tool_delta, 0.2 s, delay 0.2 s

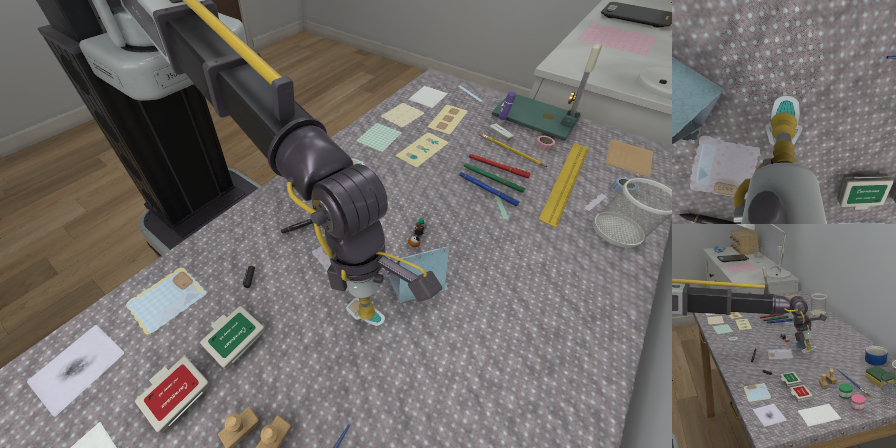R 43 446 216, 15 97 -21, -40 -13 -91, 0. Camera 490, 0 76 65, 100 0 0

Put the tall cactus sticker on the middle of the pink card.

R461435482502498521500
